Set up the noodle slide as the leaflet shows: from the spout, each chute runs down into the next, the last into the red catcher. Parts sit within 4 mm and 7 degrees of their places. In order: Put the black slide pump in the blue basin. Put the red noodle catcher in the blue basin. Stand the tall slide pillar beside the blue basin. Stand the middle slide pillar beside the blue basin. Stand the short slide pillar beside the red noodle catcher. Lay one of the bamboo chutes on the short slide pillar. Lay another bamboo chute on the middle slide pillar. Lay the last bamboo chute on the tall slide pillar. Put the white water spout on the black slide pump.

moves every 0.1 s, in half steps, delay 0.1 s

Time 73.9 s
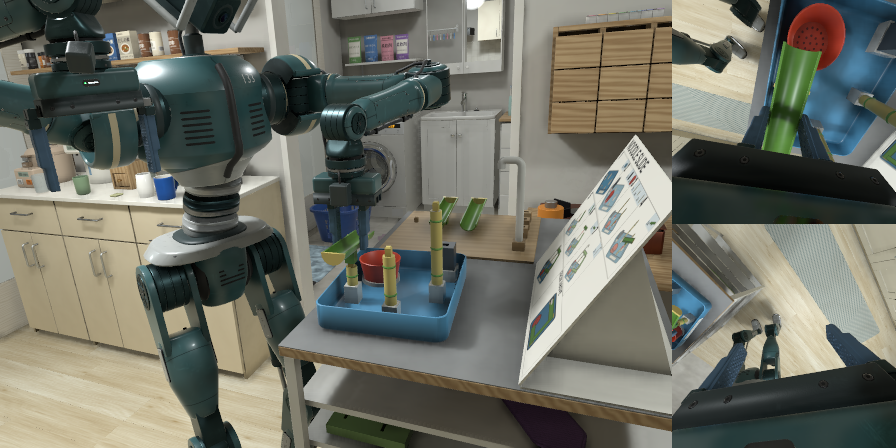C518 R429530405500600500422500437110e356493413 L505580459500600500593500464039e551516518

L500510500
L498510501
hold
hold
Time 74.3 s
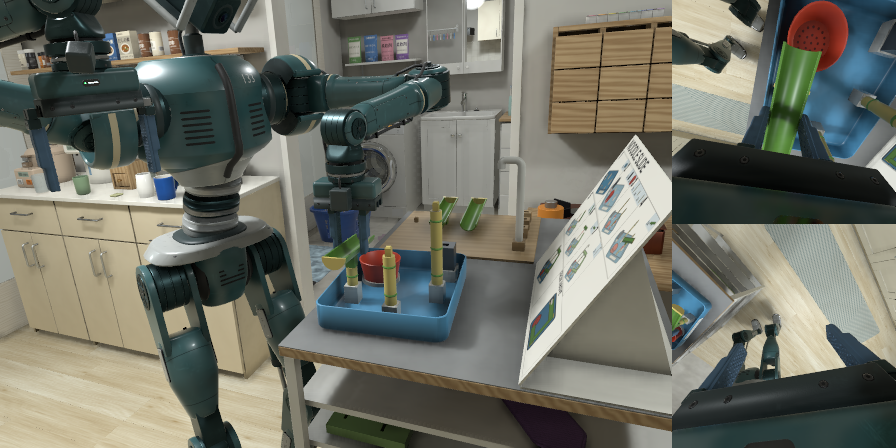C518 R429530405500600500422500437110e356493413 L504581459500600500593500464039e551517518

hold
L500504500502500499512
hold
hold
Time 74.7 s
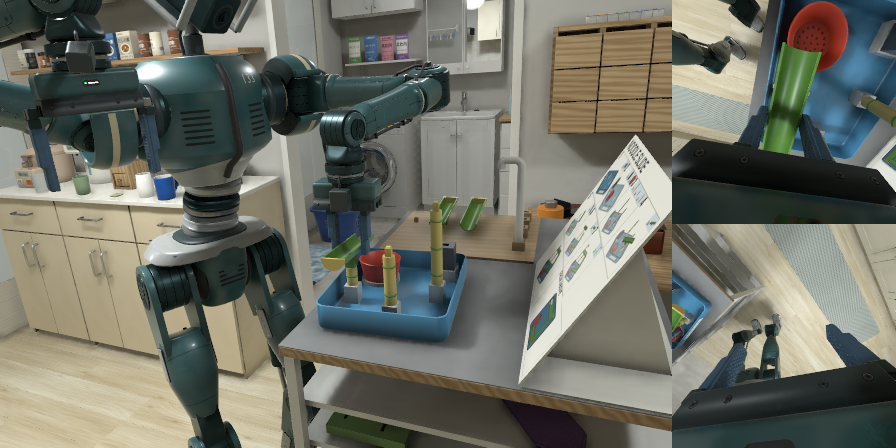C518 R429530405500600500422500437110e356493413 L505582459501600501593500464051e551517517

hold
L500494500
L500486500
L500474500
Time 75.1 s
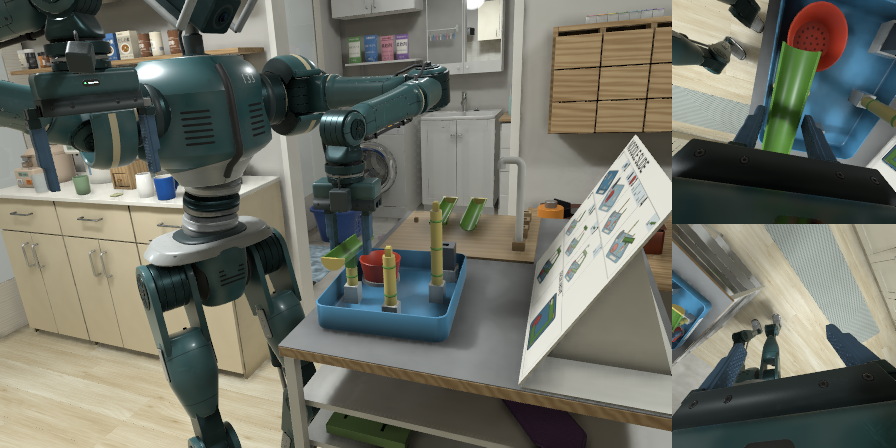C518 R429530405500600500422500437110e356493413 L505580459501600500593500464051e551517517

L500464500
L506464508
L516474526
L530484548500502500500
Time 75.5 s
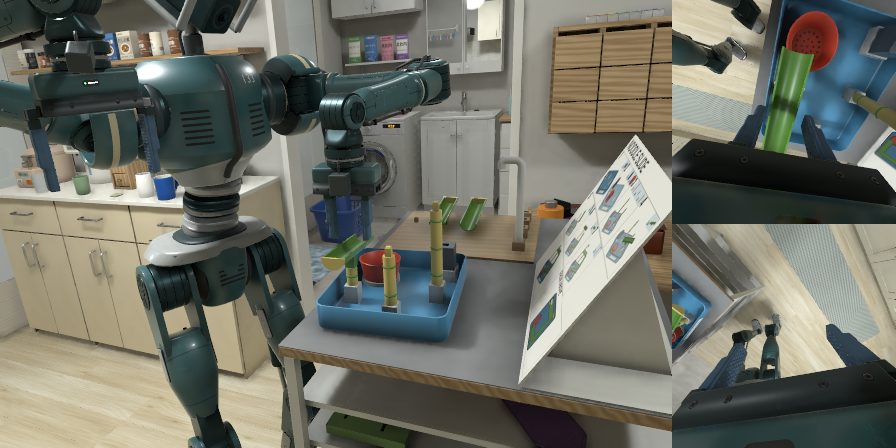C518 R429530405500600500422500437110e356493413 L507573463501600500593500464051e552514521

L543490569
L552494584500502500509
L555498592
L555500592e511496620
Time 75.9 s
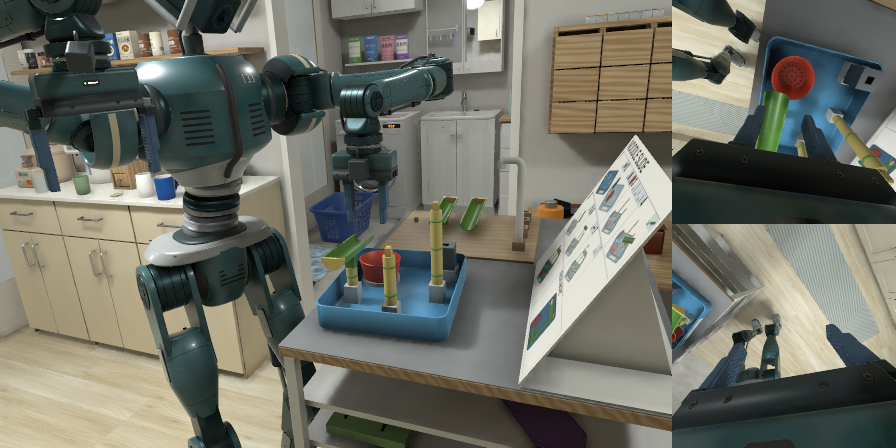C518 R429530405500600500422500437110e356493413 L518572480500600500593500463060e557514541

Re500500500 L557500591
L556500589502502499500
L555502592
L556508594
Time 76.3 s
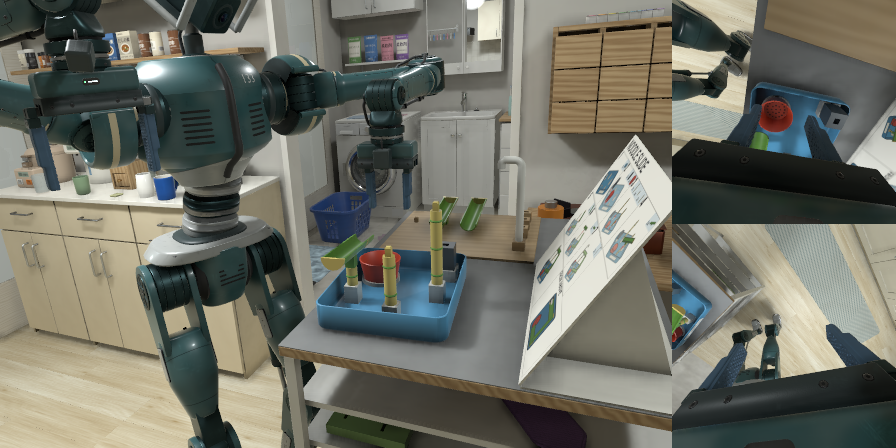C518 R429530405500600500422500437110e356493413 L529572497500600500593500462060e556514567

L555506592
L555508592502502499500
L554508590
L556510589
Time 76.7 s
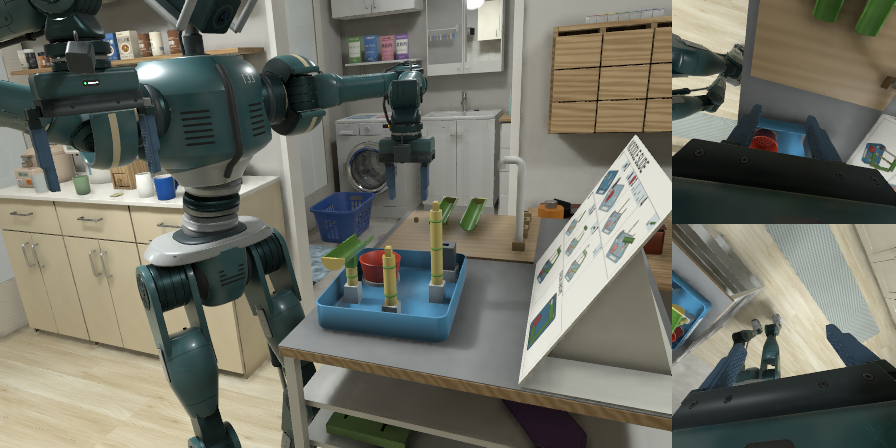C518 R429530405500600500422500437110e356493413 L541574517500600500592500461060e546517592

L554514590
L554516590502502499500
L556516589
L557516591e438506553
